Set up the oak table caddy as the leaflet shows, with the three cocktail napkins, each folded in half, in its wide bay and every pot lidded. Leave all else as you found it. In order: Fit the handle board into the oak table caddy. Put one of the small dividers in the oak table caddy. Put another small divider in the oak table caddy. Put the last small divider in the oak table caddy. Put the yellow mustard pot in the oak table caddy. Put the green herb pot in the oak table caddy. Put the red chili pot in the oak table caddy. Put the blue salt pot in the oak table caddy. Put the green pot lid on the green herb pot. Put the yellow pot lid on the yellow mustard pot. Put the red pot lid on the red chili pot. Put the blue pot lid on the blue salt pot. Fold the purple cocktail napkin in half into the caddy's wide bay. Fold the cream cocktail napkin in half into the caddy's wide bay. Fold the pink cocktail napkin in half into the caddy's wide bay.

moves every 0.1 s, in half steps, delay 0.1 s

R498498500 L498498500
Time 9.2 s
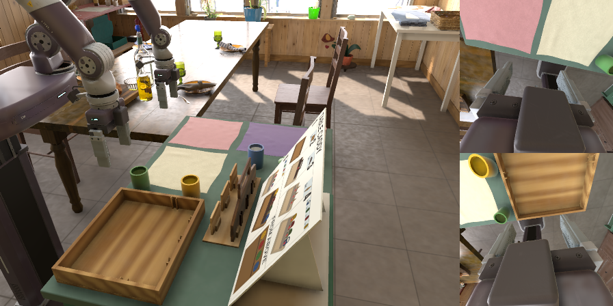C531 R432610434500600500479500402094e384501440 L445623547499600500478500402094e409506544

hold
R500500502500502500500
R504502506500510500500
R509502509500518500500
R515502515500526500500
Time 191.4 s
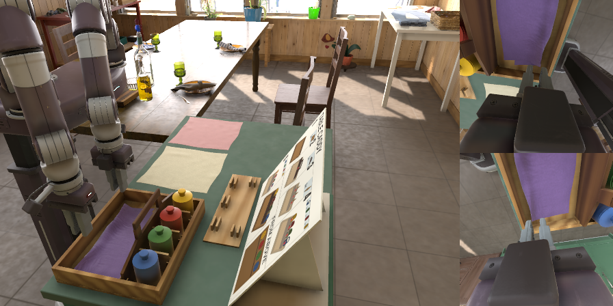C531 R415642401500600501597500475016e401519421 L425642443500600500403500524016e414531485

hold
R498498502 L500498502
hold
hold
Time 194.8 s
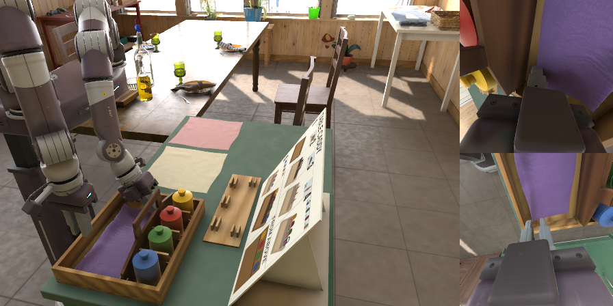C531 R415643401500600501597500475016e401520421 L450666442547588489415548521000e413557484

hold
L496502504500498500500
L492502507
L491502509500496502500
L491500511500494502500
L489500513500494500500
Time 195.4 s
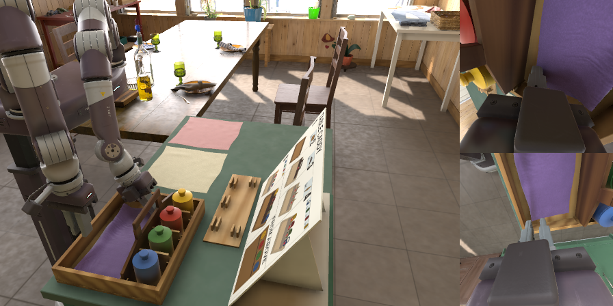C531 R415643401500600501597500475016e401520421 L449666442547588490414548519000e413556484

L489502511500496500500
L489502511500496500500
L489502511500494500500
L487502513500494500500
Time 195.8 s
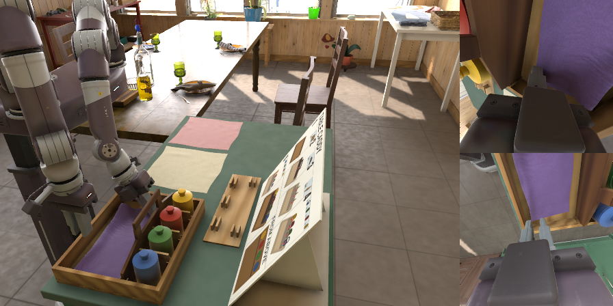C531 R415643401500600501597500475016e401520421 L447666444547588491414548516000e411556484

L489502511500494502500
L489502511
L491502509502496500500
L493500509
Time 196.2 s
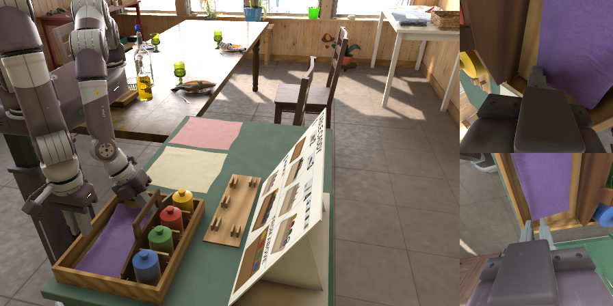C531 R415643401500600501597500475016e401520421 L445666445547588493413548513000e410555484

L496500506500498500500
L498502504
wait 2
L498498502
L498492504
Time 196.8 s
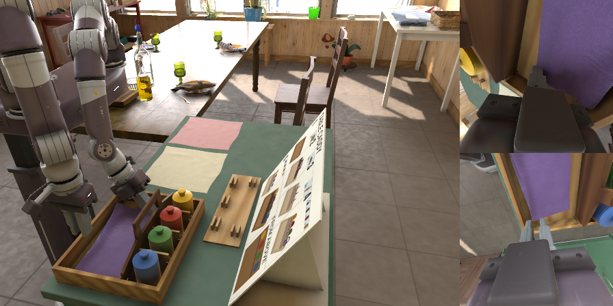C531 R415642401500600501597500475016e401520421 L445666446548588494413548512000e409556484

L498478502500500502500
L498464502500500504510
L494454502501502510509
L492452503503504516513
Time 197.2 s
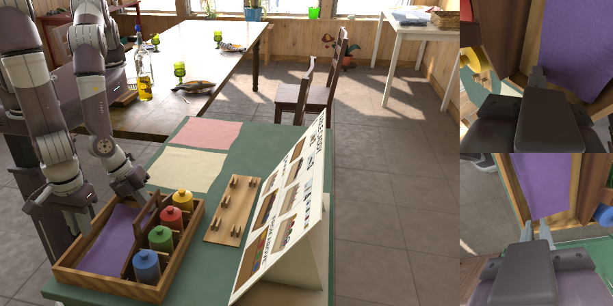C531 R415643401500600501597500475016e401520421 L444662446546588494412547512006e409551484

L488454503506506522500
L486456503506506528514
L484456501506506530500
L484458501506506530511
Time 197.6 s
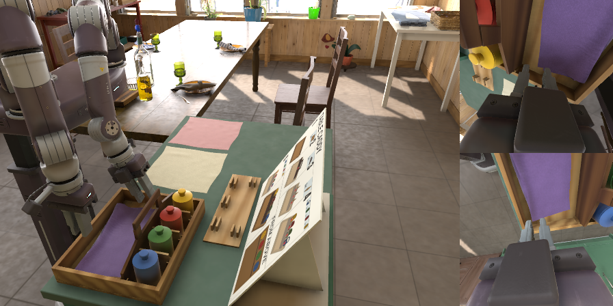C531 R415643401500600501597500475016e401520421 L442652446530595495406530517030e414537485

L482458503506508530500
L482458503506508530508
L484462503504506528500
L486468501504506524500
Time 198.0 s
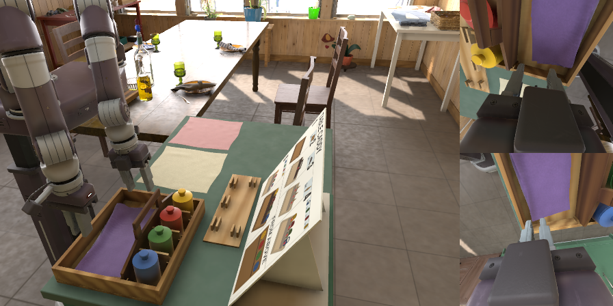C531 R415643401500600501597500475016e401520421 L439644446512599498403512522049e418531486

L490478501503504516500
L494488502501502508500
hold
hold
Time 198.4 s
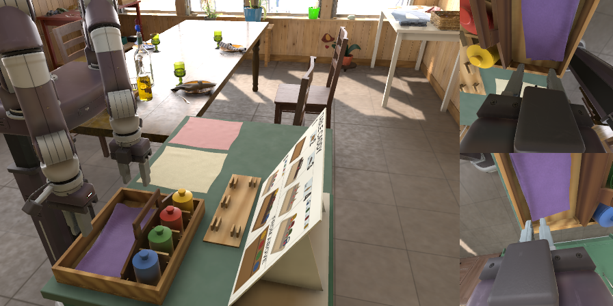C531 R415643401500600501597500475016e401520421 L437640446500600500403500525049e420528488

hold
R500498504
R503498508500500500503 L500498506
R506496520 L505498518
R510496531500500500504 L510498531500500500503
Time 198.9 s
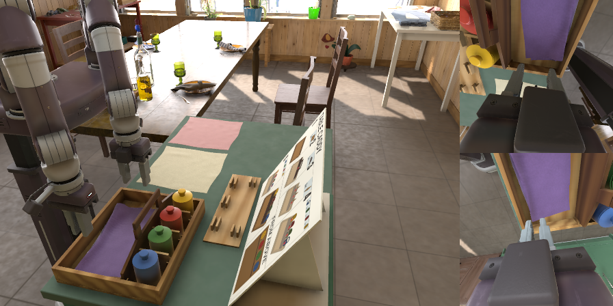C531 R415643401500600501597500475019e401520421 L437640447500600500403500525049e421528488

R518494549 L516498547
R525494564500500498505 L521498561
R530494576 L526500572
R532494582500502500505 L528500580
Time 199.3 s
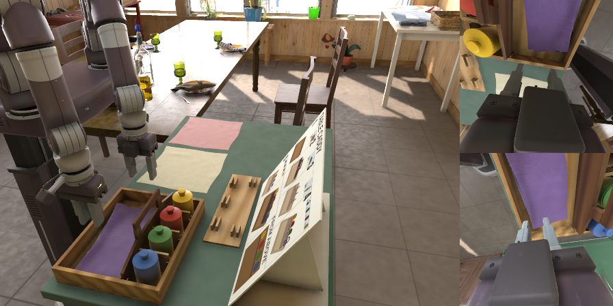C531 R419642410500600501597500475028e404518427 L440640455500600500403500525052e423525492

R535492586 L530498582
R535494586502502500504 L530498582502502500500
R537496585 L528502584
R537500585502500498503 L529504586
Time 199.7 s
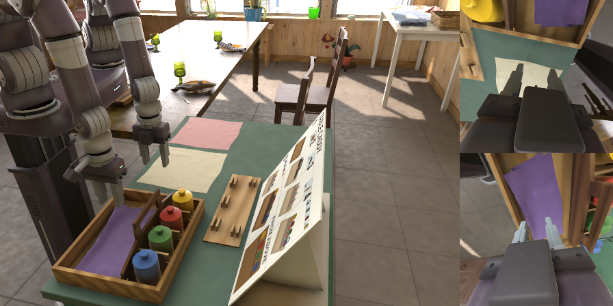C531 R427641429500600500597501474037e412516440 L448640474499600500403499526052e431520501

R537502585 L528506584
R539504585502500500503 L526508584
R541504585 L526510584
R539506585502500498504 L526510584
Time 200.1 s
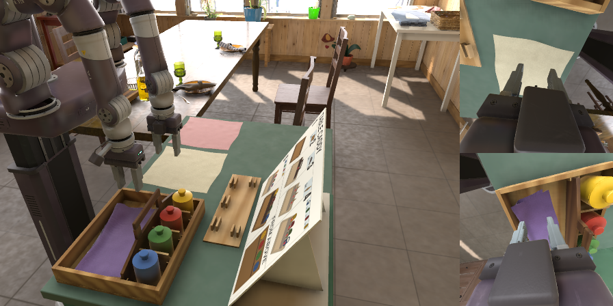C531 R435642446499600501597501474043e419517452 L453641491499600500403499526052e438519510

R539506585 L524510584
R539506585502500498503 L524512584502500498500
R539508585 L526514584
R538510583 L526518582
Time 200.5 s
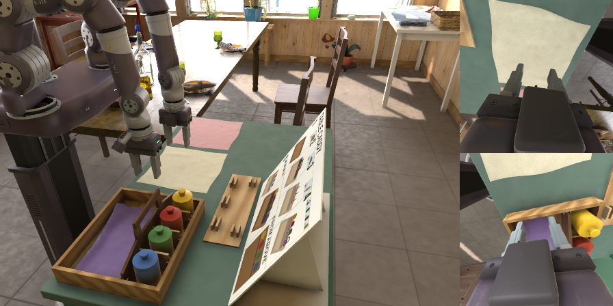C531 R442643461500600501597500474050e423519461 L458644506499600500403499526052e444519517

R536520577 L524526576
R534530574 L521536569
R529544564 L518548557
R524554554502500500503 L516558547
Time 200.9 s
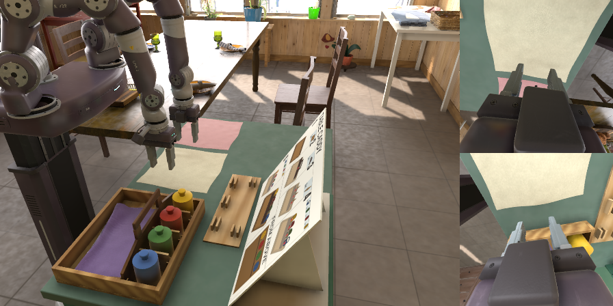C531 R450648478500600500597500474050e427524472 L463649522499600500403499526052e452523527

R519562541 L511562535e544560521
R512562529 L508560523e539558509
R505552518 L507548510e528548502
R503538508 L502536504
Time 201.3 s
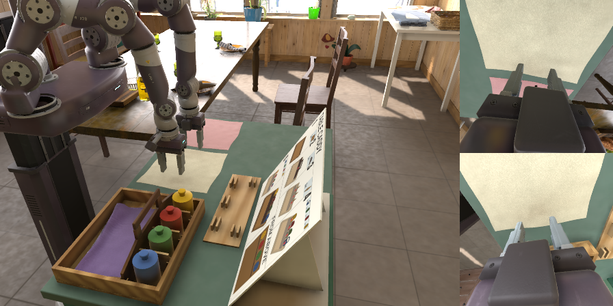C531 R454660487499600501597501474053e433536479 L466662530499600500403499526052e461535532

R500520502 L498518500
R498510500 L496508500
hold
hold
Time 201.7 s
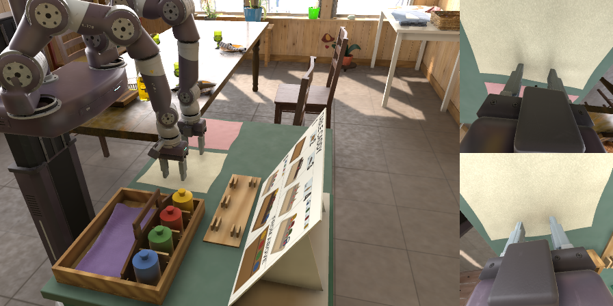C531 R454666488500600501597500474053e434542481 L466667531499600500403499526052e463540532

hold
hold
L498498498
R498498496 L498498496
hold
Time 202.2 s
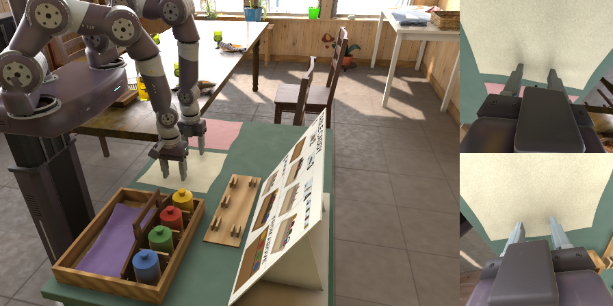C531 R455666488500600501597500474053e435542481 L466667531500600500403500526052e463540532

hold
L498500498
hold
R498500500
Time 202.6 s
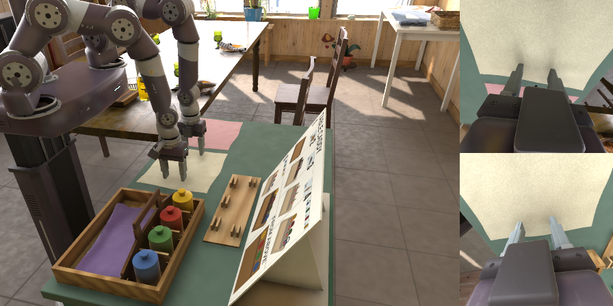C531 R454666488500600501597500474053e435542480 L466668530499600500403499526052e463540531

R498506500 L498502500
R498512500 L498506500
R498514500 L498508500
R498514500 L498508498
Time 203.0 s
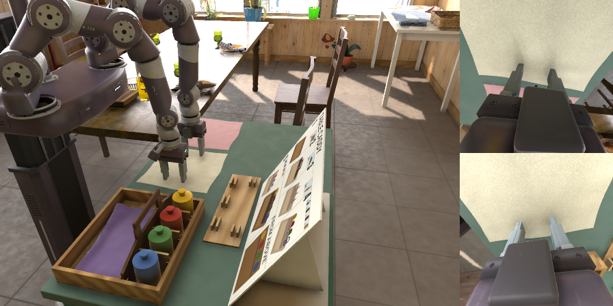C531 R454668488500600501597500474053e435543480 L466669530500600500403500526052e463541531

R498510498 L498506498
R498506498 L498506500
R498506500500500500497
R498504498500500500496 L498504500
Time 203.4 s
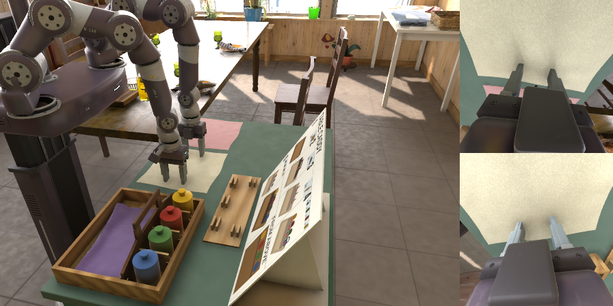C531 R454670488500600501597500474053e435545481 L466669530499600500403499526052e463542531

hold
L498502500
hold
R498502498500500500497 L498502500500500498495
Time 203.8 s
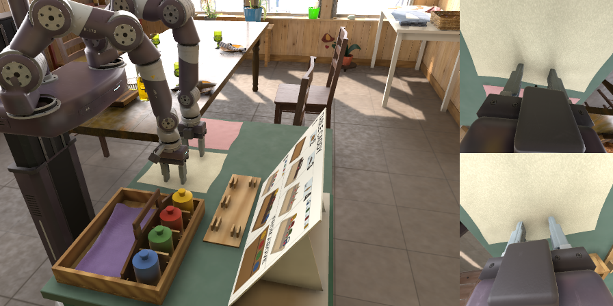C531 R454670488500600501597500474050e436545481 L466669530499600500403499526052e463542531

hold
L500504498
R498504500
R498504500500500500495 L500502498500500500495
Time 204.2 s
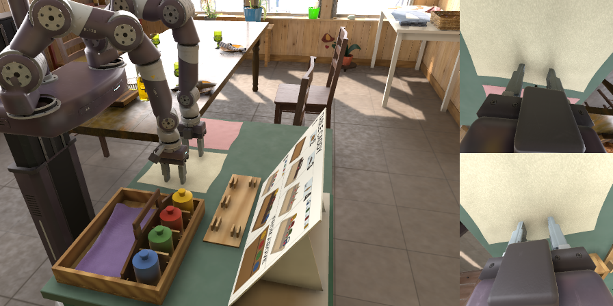C531 R454670488500600501597500474047e436545481 L466669530500600500403499526047e463542531

hold
L500502500500500498497
L500502500500500498490
R498502498500500500495 L498502500500500500497
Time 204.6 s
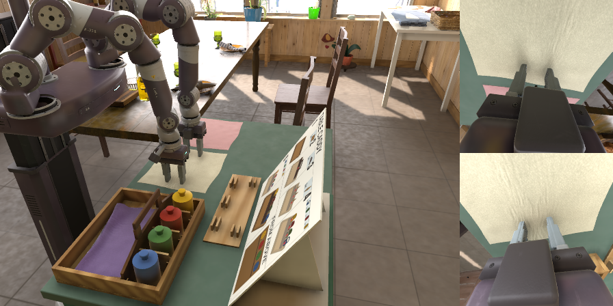C531 R454670488500600501597500474042e436545481 L466669530500600501403499526033e463542531

hold
R498504500500500500497
L498504498
R496502498502500500497 L498504500500500498496
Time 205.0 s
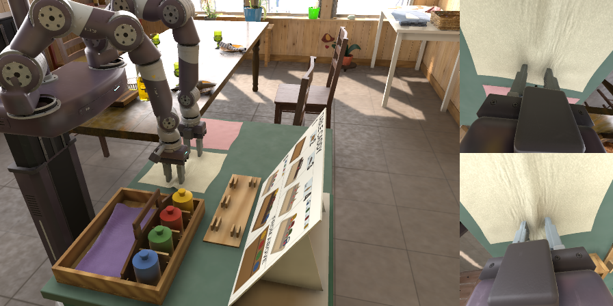C531 R455670488500600500597500474035e436545481 L466669530499600501403499526037e463542531

L498502500
R498504500500500500500
R498504500500500500497 L500502498498500500497
hold
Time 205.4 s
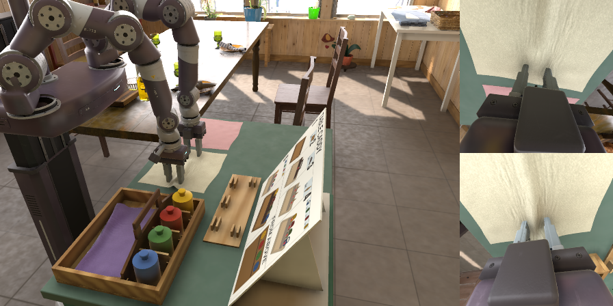C531 R455670488500600501597500474030e436545481 L466669530500600500403499526030e463542531

L500504500
R498504498500500500497 L500504498500500498497
L500502498
R498502498500500500494 L500502498500502500494
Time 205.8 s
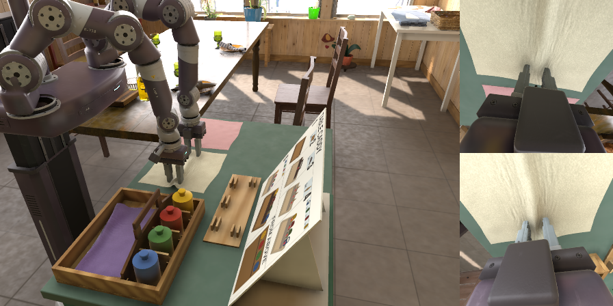C531 R455670488500600501597500474028e436545481 L466669530500600500403500526028e463542531

hold
R498504500500500500495 L502502498500500498495
hold
L500504500500500500497
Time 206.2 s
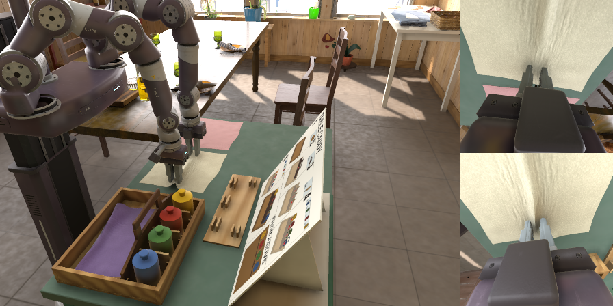C531 R455670488500600500597500474018e436545481 L466669530500600500403500526018e463542531

hold
R496502498502500500494 L500502500500500498497
hold
R498504498500500500494 L500502498500500500494
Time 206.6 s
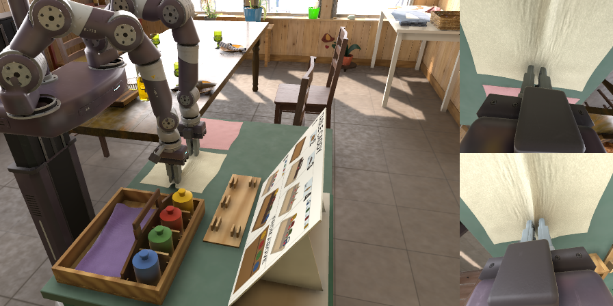C531 R455670488500600501597500474012e436545481 L466669530500600500403500526013e463542531

R498504498500500500494 L500502498500500500494
R498504500500500500495 L500502500500500500495
hold
hold
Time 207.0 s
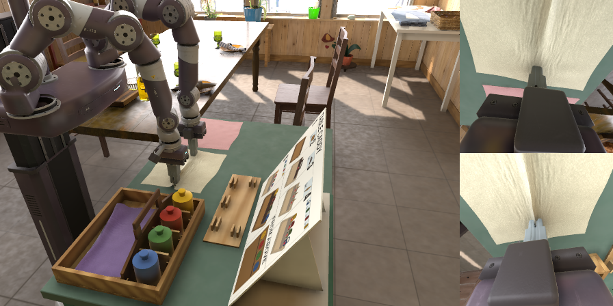C531 R454670488500600501597500474003e436545481 L466669530499600501403499526000e463542531

L500504500
hold
R498502498
L500502498
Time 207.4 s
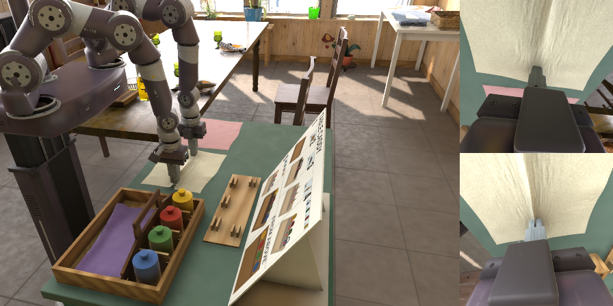C531 R454670488500600501597500474002e436545481 L466669530499600501403499526000e463542531

R498504498
hold
hold
hold
hold
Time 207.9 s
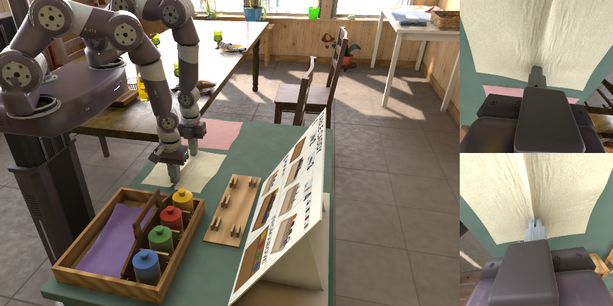C531 R454670488500600501597500474002e436545481 L466669530499600501403499526000e463542531

L500498500
L500494500500500498520
L498492498
L498490498500500500540
L498492498500500500540
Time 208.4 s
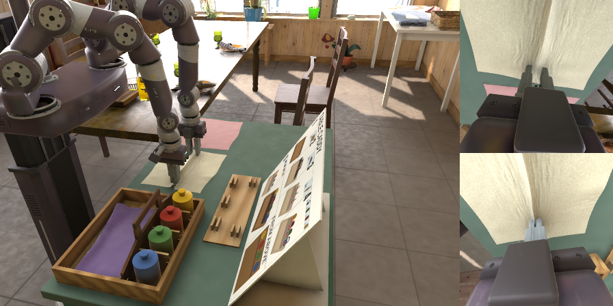C531 R454670488500600501597501474002e436545481 L466668530500600500403500526020e463541531

hold
hold
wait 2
L498500500
L498502500
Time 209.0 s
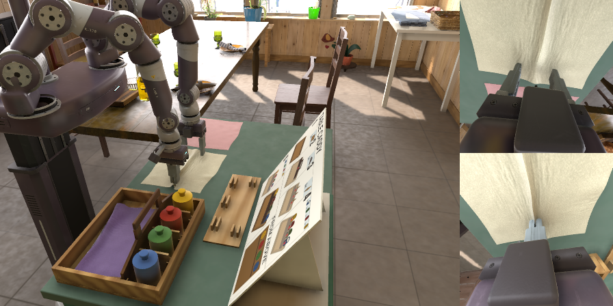C531 R454670488500600501597500474002e436545481 L466668530500600500403500526060e463540531

L500504500
hold
L498500498
hold
hold
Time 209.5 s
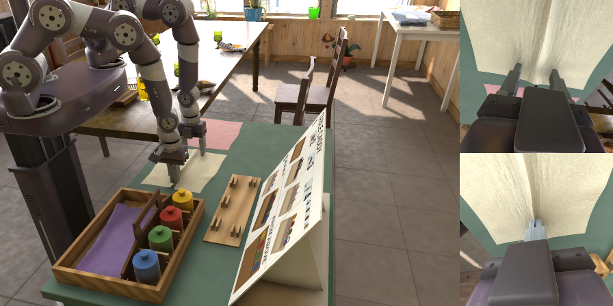C531 R454670488500600501597500474002e436545481 L466668530500600500403500526060e463541531

hold
L500502500
L500504500
L498506498
L498506498
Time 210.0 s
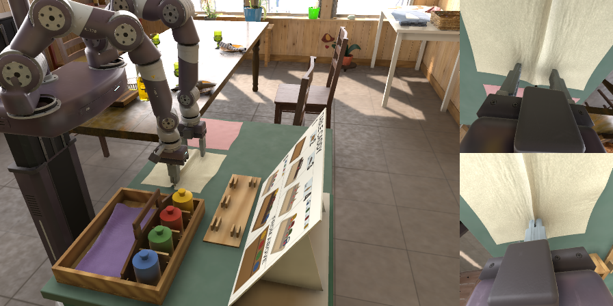C531 R454670488500600501597500474002e436545481 L466669530500600500403500526060e463542531

L498508498
hold
L498506498
L498504498
